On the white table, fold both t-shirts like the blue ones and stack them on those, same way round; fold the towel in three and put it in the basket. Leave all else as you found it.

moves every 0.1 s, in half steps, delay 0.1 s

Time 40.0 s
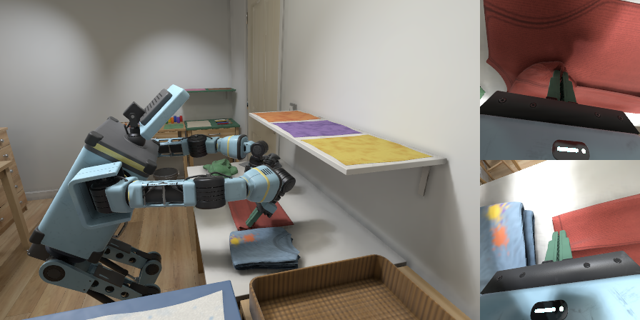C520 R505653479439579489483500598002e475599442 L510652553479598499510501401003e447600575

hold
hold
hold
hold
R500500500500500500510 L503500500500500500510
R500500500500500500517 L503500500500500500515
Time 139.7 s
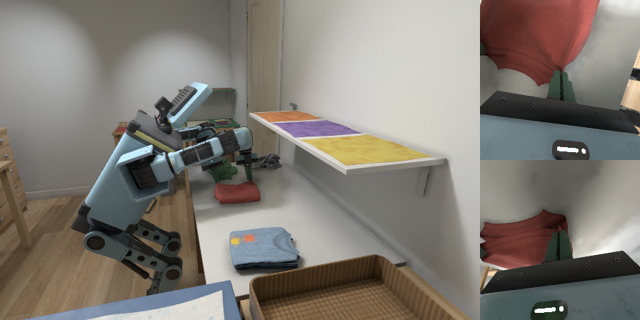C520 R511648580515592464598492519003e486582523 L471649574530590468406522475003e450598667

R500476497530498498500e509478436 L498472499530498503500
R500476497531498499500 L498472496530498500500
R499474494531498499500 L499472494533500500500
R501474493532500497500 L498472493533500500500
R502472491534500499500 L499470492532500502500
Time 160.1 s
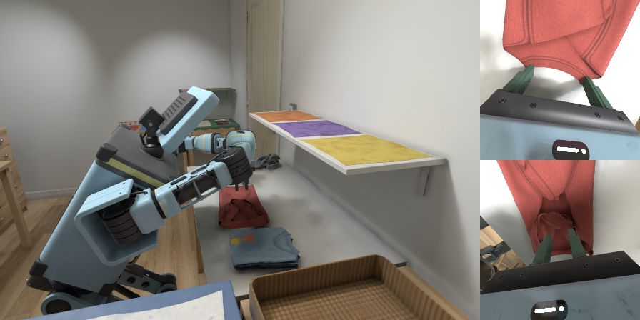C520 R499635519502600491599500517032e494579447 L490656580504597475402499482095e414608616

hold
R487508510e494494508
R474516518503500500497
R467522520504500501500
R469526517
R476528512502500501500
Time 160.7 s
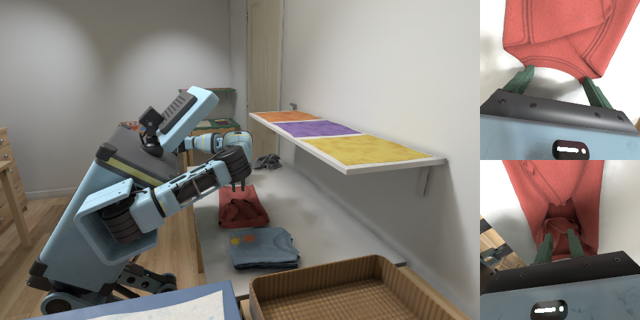C520 R494639522501600493599500517029e493580449 L490656580504597475402499482095e414608616

R482532507504500501500
R490536503
R496538499
R496538495
R501534493
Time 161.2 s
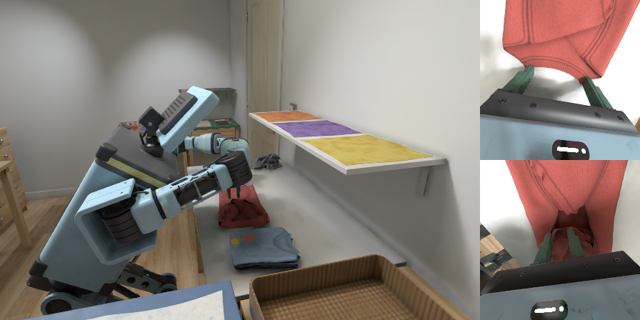C520 R490648523501600495599500517029e494585449 L490656580504597475402499482095e414608616

R501520496 L501502498
hold
L500504500
R500500500
R500502500500500500495
hold
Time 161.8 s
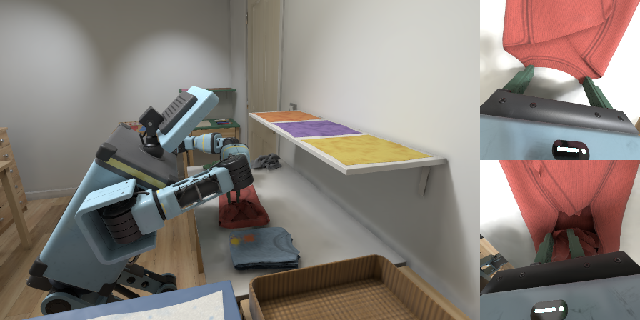C520 R490652522501600495599500517029e495586449 L490656580504597475402499482095e414608616

R497500500500500500494
hold
R497500500500500500496
hold
hold
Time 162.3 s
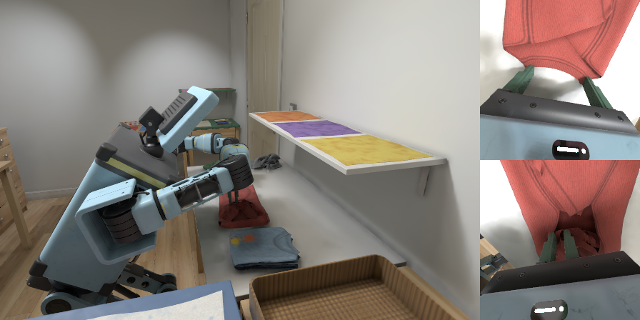C520 R490652522501600495599500517016e495586449 L490656580504597475402499482095e414608616

R500500500500500500497
R497500500500500500497
hold
hold
R500500500
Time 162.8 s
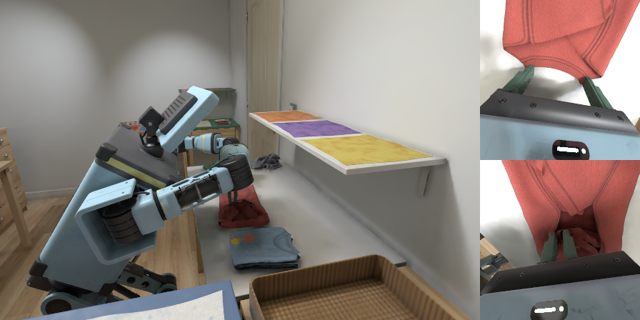C520 R489652522501600495599500517013e495586448 L490656580504597475402499482095e414608616

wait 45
R500500500500500500496
hold
R497500500500500500494
hold
R496500499500500500495
hold
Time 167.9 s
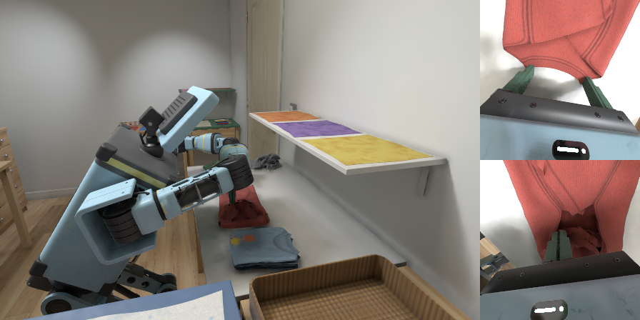C520 R489652522501600495599500517002e495586448 L490656580504597475402499482095e414608616

R499500502
hold
hold
hold
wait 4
R503486500504500501500
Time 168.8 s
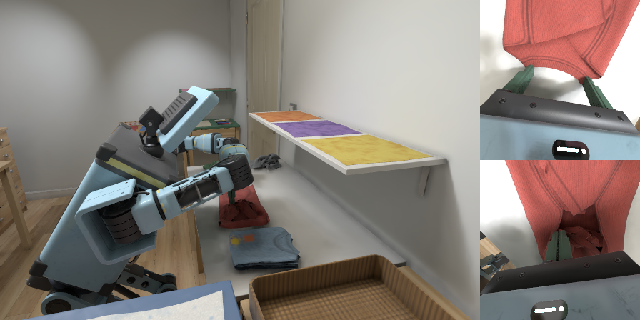C520 R488652522501600495599500517002e495586448 L490656580504597475402499482095e414608616

R506472499509500502500
R507466498510500503500
R508468496513500503500
R508470493513500503500
R510474490513500503500
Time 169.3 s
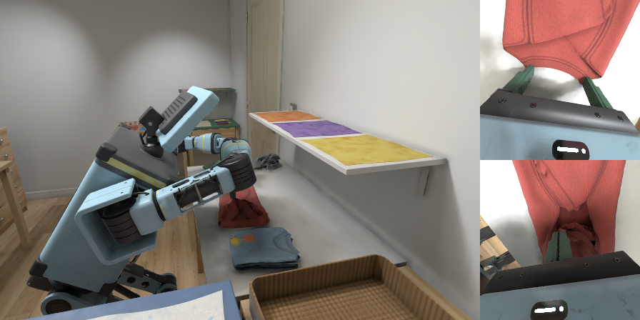C520 R490644521499600506599500517002e497583441 L490656580504597475402499482095e414608616

R511478486515500504500
R510480480515500504500
R512482474513500503500
R514482468513500503500
R514484463515500504500
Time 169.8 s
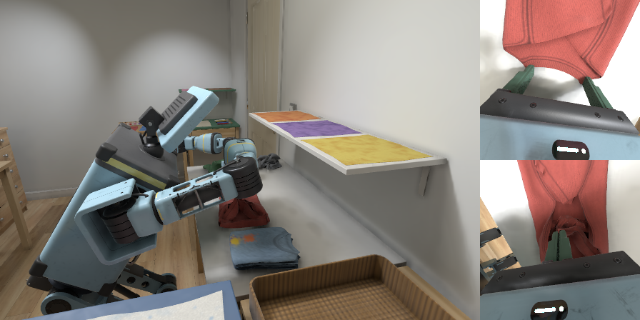C520 R493638515497598519599500517002e501583427 L490656580504597475402499482095e414608616

R515486458515500504500
R515490458515500504500e507506429
R515492461516500502500
R515494461514500501500
R513498460513500503500
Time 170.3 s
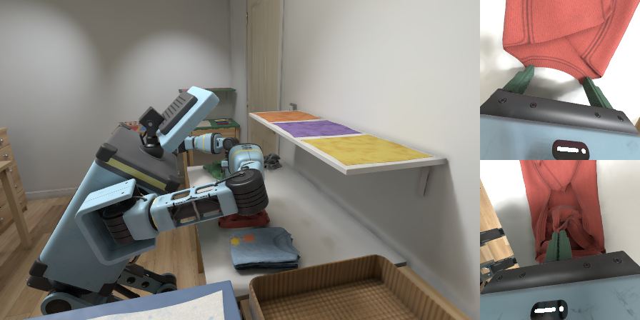C520 R497635504494594534599500517002e503585408 L490656580504597475402499482095e414608616

R513502460515500504500
R515504461515500504500
R514506463513500503500
R511506463513500503500
R511508463513500503500
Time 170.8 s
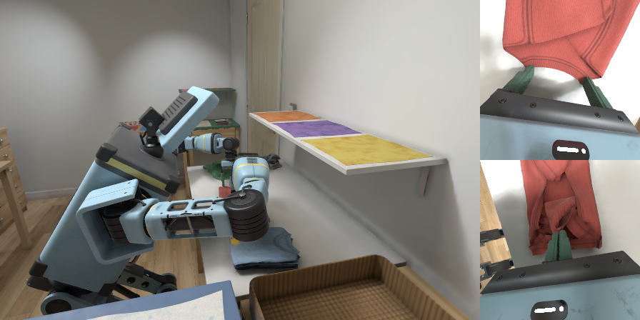C520 R501636493492588546599500517002e501592390 L490656580504597475402499482095e414608616

R513510464513500503500
R510510467513500503500
R509510469513500503500e482522451
R509514472513500503500e481522455
R508518473512500501500e480520457
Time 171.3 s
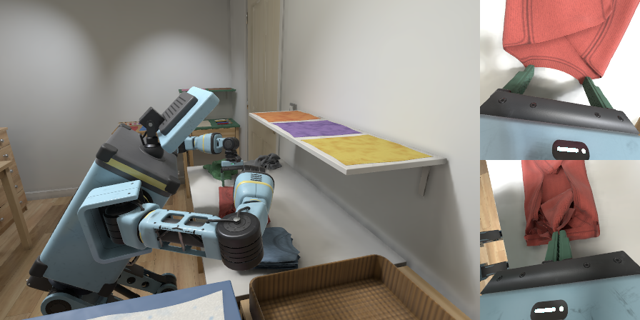C520 R504639484490581557599500517002e497599376 L490656580504597475402499482095e414608616

R508520476512500501500 L501502498
R507524478510500503500
R506524479510500503500 L501504498
R506520482509500502500
R503512490
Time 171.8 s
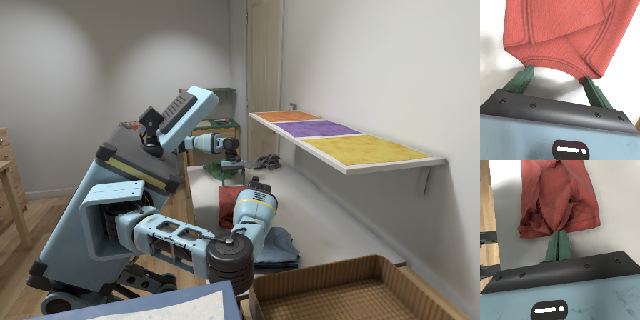C520 R505645478488575565599500517002e492606367 L490656580504597475402499483095e414608616

hold
hold
hold
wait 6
R502512497
R502524494
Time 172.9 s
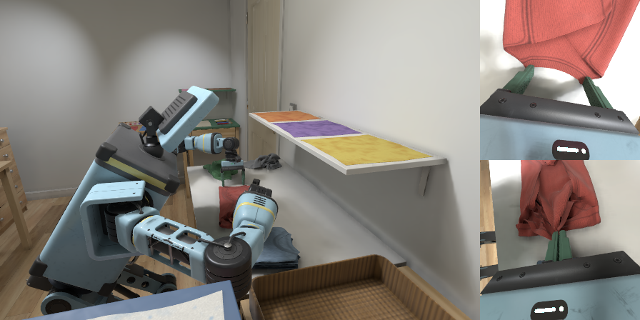C520 R505645477488575565599500517002e491606367 L490656580504597475402499483095e414608616

R502526494
R502520494501500498510
R501512496501502498505
R500506497500502500514
R501504498
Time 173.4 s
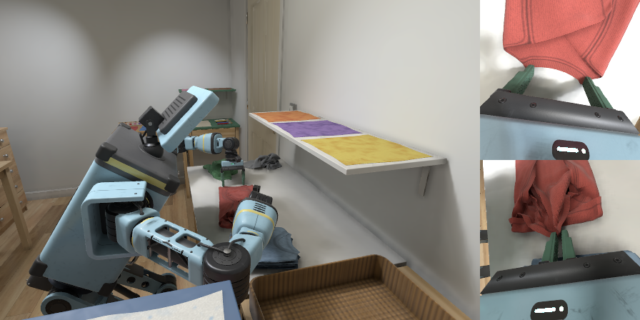C520 R506651476489574566599500516005e490609365 L490657580504597475402499483095e414608616

R501502498497500500511
R501498496496500499500
R501494496494500498507
R499492494491500498500
R499490494493500499500
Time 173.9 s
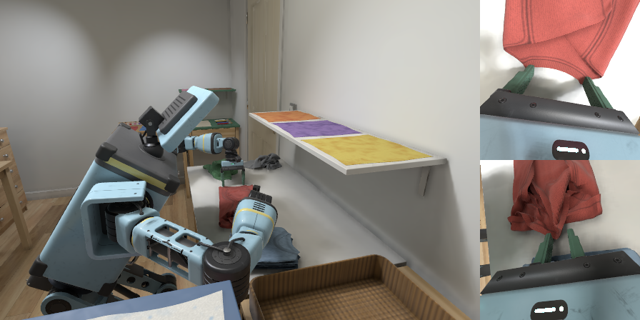C520 R506650475490577563599500516030e491607366 L490657580504597475402499483095e414608616

R501492498496500499500
hold
hold
hold
hold
R499480507490498500497
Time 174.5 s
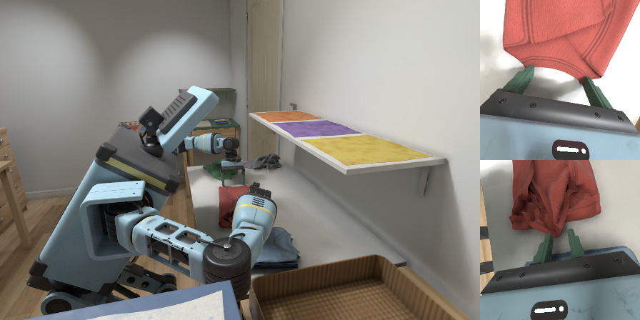C520 R506649474490579561599499516030e491606366 L490657580504597475402499483095e414608616

R502460514481498498500
R506454522475500496500 L500504500
R506460525472500496497e529446563
R506476532475498496500e527452569
R507492541477500497500
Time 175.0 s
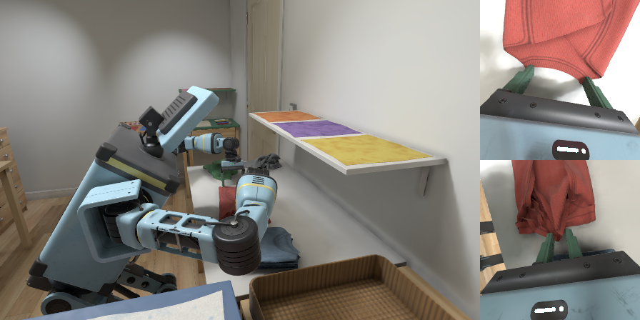C520 R507639479492589544599500517024e498594381 L490657580504597475402499482095e414608616

R509500550480500497500
R510504559482500497496 L500502500
R511506567482500497500
R512506573480500497500
R512506575480500497500
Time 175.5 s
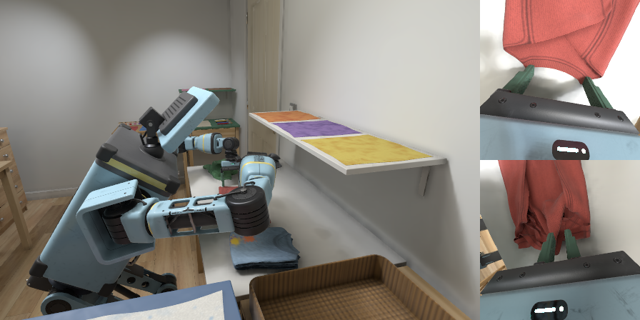C520 R510640495494596527598501517020e503589407 L490656580504597475402499482095e414608616

R512506573481500495496
R511508567481500495500 L501504498
R510508559482500497500
R510510546485500496500
R509514535486500495500 L501502498
